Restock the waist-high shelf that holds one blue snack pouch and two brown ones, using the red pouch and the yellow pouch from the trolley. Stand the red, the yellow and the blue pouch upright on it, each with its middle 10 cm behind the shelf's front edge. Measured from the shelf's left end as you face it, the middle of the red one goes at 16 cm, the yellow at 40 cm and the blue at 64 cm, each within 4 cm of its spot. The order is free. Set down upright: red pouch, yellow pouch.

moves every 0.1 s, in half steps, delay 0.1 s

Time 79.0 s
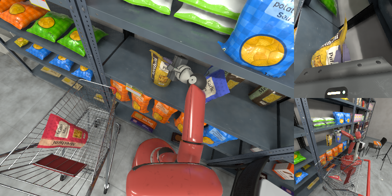C560 R532628378455534582517413545002e552647252

hold
hold
hold
hold
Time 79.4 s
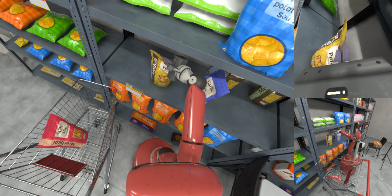C560 R532628378455534582517413545002e552647252

hold
hold
hold
hold
hold
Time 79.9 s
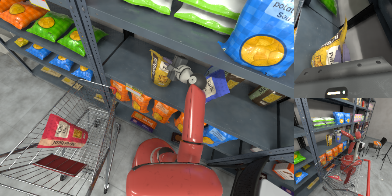C560 R532628378455534582517413545002e552647252

hold
hold
hold
hold
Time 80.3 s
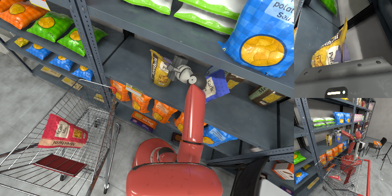C560 R532628378455534582517413545002e552647252

hold
hold
hold
hold
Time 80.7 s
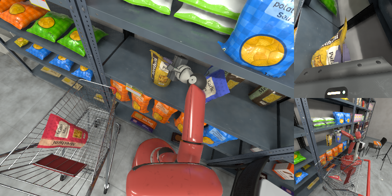C560 R532628378455534582517413546002e552647252

hold
hold
hold
hold
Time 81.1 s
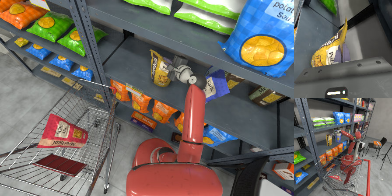C560 R532628378455534582517413545002e552647252

hold
hold
hold
hold
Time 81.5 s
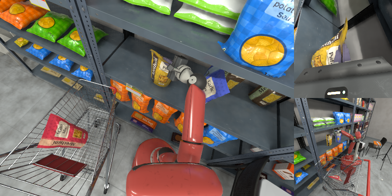C560 R532628378455534582517413545002e552647252

hold
hold
R504498504
R508500512500500500510
R509500516500500500507
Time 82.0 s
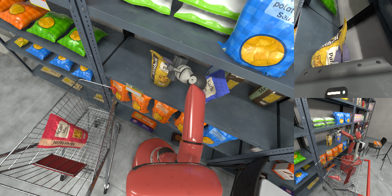C560 R533628379455534582517413545002e552647253

R510498517500500500524
hold
R504500504
hold
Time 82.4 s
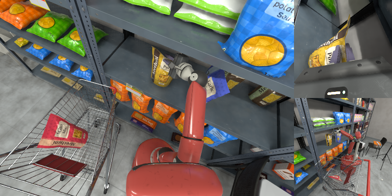C560 R534628382455534582517413546025e552646256

R501500499501500501513
R503498489
R510494475500500500506
R516488458e490506471
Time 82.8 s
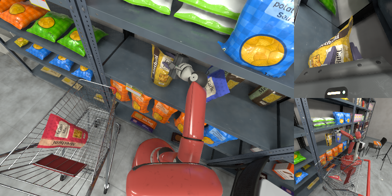C560 R534628381454533582518413545043e552646255

R520486444500500500503
R523488430
R526492422
R526492419
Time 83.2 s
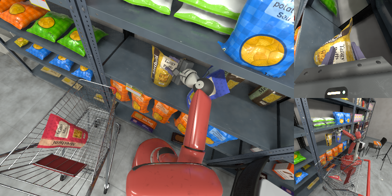C560 R538626369454533583517412545052e550648246

R525494426500500500503
R520496444
R513500467
R506500486
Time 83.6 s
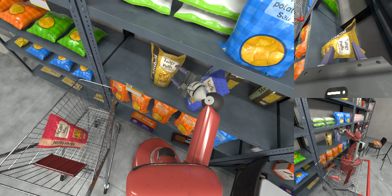C560 R543624354455533583518412545055e550652235

hold
hold
hold
hold
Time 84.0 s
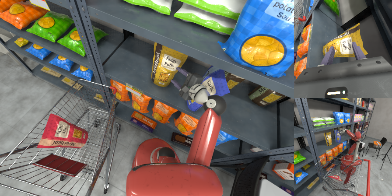C560 R543624352454533583517412545055e550653234

hold
R501502504
hold
R501502504
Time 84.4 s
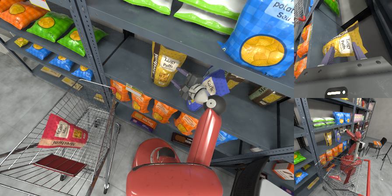C560 R543624352454533583517412545055e550653234

hold
hold
hold
hold
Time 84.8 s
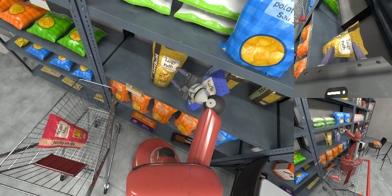C560 R543625352454533583517412545055e550653234

hold
hold
hold
hold
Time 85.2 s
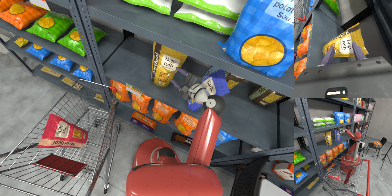C560 R543625352454533583517412545055e550653234

hold
hold
hold
hold
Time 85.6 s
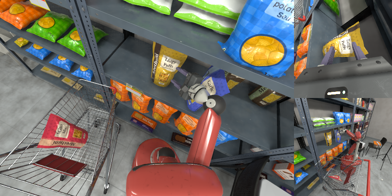C560 R543625352454533583517412545055e550653234

hold
hold
hold
hold
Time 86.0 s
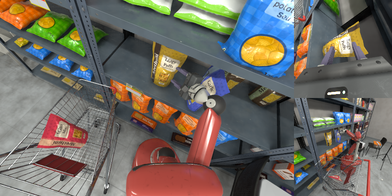C560 R543625352454533583517412545055e550653234

hold
hold
hold
hold
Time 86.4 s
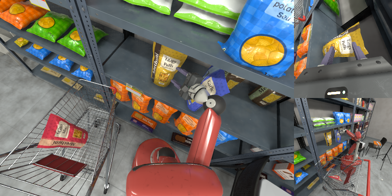C560 R543625352454533583517412545055e550653234

hold
hold
hold
hold
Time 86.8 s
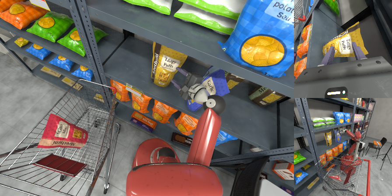C560 R543625352454533583517412545055e550653234

R492508500500494492500
R477518499502488479503
R455536495508476461500
R435550491512464445504
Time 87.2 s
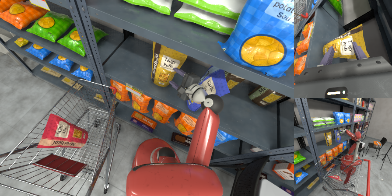C560 R540627352453537580505410544058e550653234

R420562489517452436500
R410570487519444429503
R409572486522438426500
R407570484525434429503
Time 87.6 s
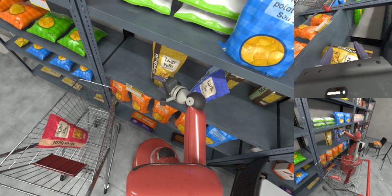C560 R522641349448552568448418523065e555653233

R409564480529432433500
R411556476529432436503e516492523
R411548470531430439500e511490527
R411542467534428442504
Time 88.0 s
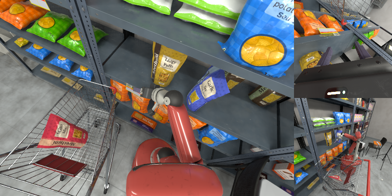C560 R502654344447566553415454473071e560652238

R413538463537426445500
R413532460538424449503
R411526456539424451500
R413520452540424452503
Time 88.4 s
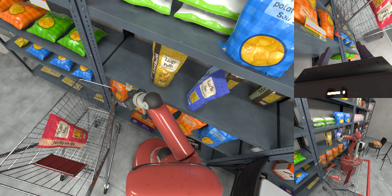C560 R482662336449574544436501423078e562649245

R412514448543422455500
R413510446543422458503
R411508443543422458500
R409508442544422460503
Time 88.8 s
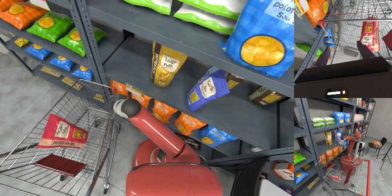C560 R463665324451578539494542409084e561647254

R409510442546424461500
R411512446546428464503
R410516449544432468500
R412520451543436469504
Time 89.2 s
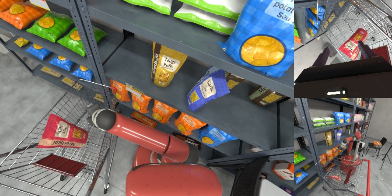C560 R443668312453579539553561441090e553645265

R414524453543440469500
R416528458543444469500
R417530462541448471500
R418532464540452472505
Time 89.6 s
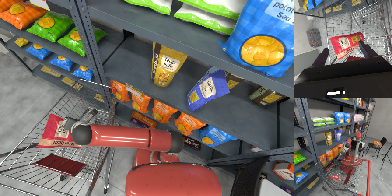C560 R424673303454578543583555491094e539645278

R421534467538458473500
R422536468538462473503
R424538469538464473500
R425540471538466473500
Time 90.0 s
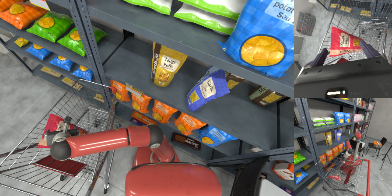C560 R407681296455574550589533531102e520651285

R426540472538468471500
R426540472537470469505
R426540472536472468500
R429538473536472468500
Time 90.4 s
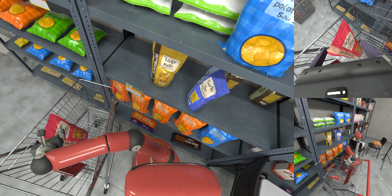C560 R390690290459569560583500556107e499662283

R433534474533474468500
R444528478528478472503
R461520484519484480500
R478510490512490489500
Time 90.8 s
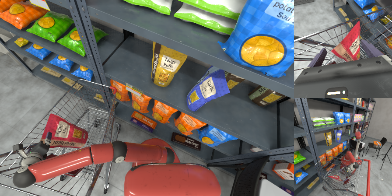C560 R376698284463564567568469567110e481679272

R493502498506496495500
R500502500
hold
R503498500
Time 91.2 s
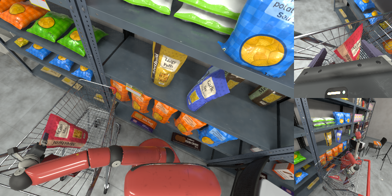C560 R374699284464563569565464567110e477685268

R501498501
R500508508
R496520520
R493534534
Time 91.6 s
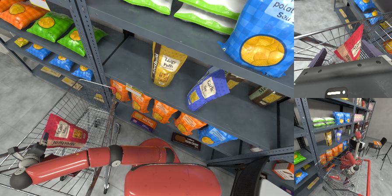C560 R374700285464563569565464567110e476685268

R490546542
R498556540
R511558533
R518554529e514486542
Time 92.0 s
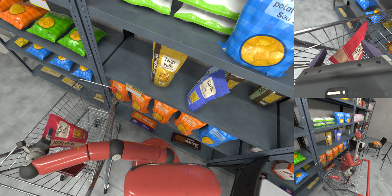C560 R372711293464563569565464567110e477684275

R517550528501502501500e507494534
R515538522
R512524516500502500500
R511508512
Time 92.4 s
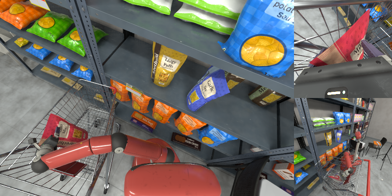C560 R375721299464562570565464566110e480680283

R509500510500500500460
R511494509500500500460
R511494509500500500460
R512496510500500500460
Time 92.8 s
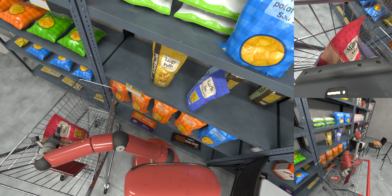C560 R377721301465562570566464566079e482679284

R512496510500500500460
R514494512500500500460
R516492512500502500466
R525492510498506504500
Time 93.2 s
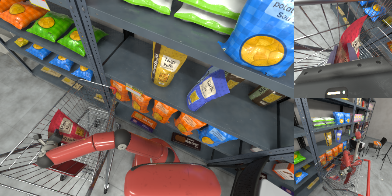C560 R379721303465562570566464566021e484676286

R535490506497514511493
R554486505495522518500
R566484507496526522500
R561484507496524520495
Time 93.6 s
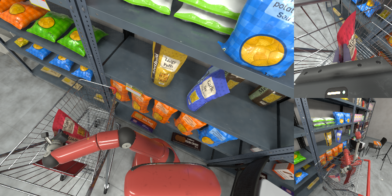C560 R388719305467561572576472558005e489671287

R544488503497518514500
R523494501498510507500
hold
hold
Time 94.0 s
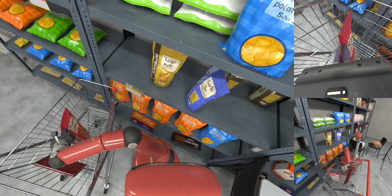C560 R395717306469559575584480550002e496665287

hold
hold
hold
hold
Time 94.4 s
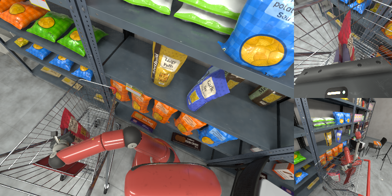C560 R395717306470559575584480550002e496665287

R504496496
hold
hold
R501498499
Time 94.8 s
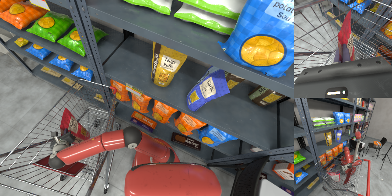C560 R396717306470559575584480550002e496665286

hold
hold
hold
hold
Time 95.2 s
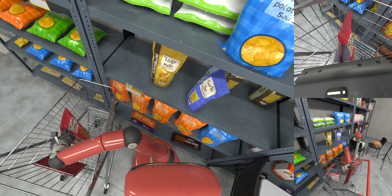C560 R396717306470559575584480550002e496665286

hold
hold
hold
hold
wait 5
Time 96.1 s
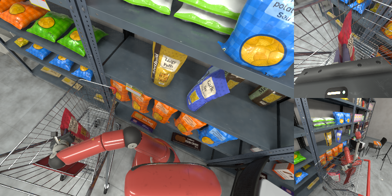C560 R395717306470559575584480550002e496665286

hold
hold
hold
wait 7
R503492500499500501500
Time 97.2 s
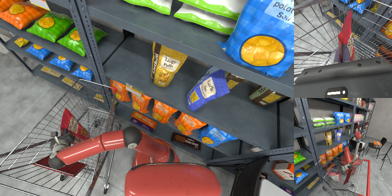C560 R395717306470559575584480550002e496665286

R504484502500502503500
R507472505500504503500
R508460506501506504500
R512442510501508507500
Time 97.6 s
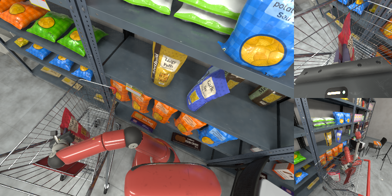C560 R396713306470559575586482548002e497664286

R516428515502510509500
R522414521505512512500
R527406527508514512500
R531400531511516512500e514490498
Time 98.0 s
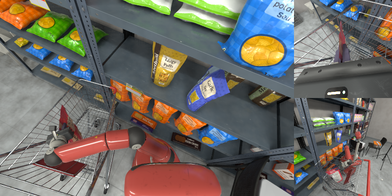C560 R399698310472556578590487542002e501661285

R532400533511516512500
R532400536511516512500
R534400534512514510500
R535402533514512512500
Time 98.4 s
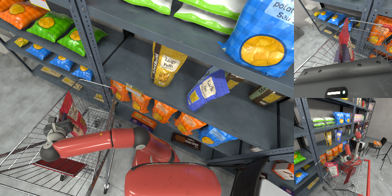C560 R406677318477548585595492530002e505659284

R538402536514512512500
R541404539512512510500
R542404540512510508500
R546406542512508508500
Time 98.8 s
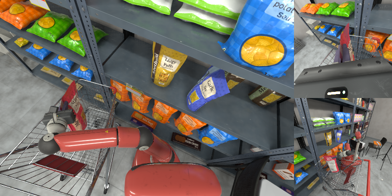C560 R414657326481539590597497522002e509656283

R549408542512508508500
R552410542514506506500
R553414544514504506500
R554418545513504505500
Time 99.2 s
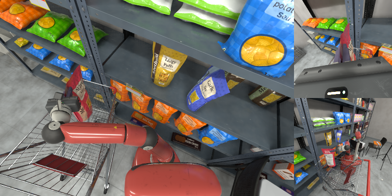C560 R424638335484530594598499518002e514654283

R555424542511502503500
R546436536510502502500
R540448529510500502500
R527466521507500502500
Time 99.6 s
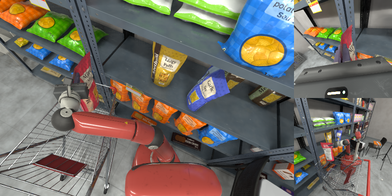C560 R434624344484524596599500516002e520651284

R518476511
R508488503
hold
R504498499503500500500
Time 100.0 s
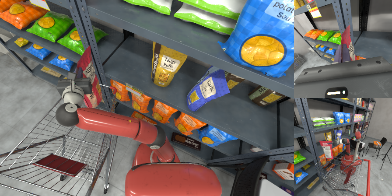C560 R437620346484522596599500516002e522650284

R504496499
hold
R501496499501500501500
hold
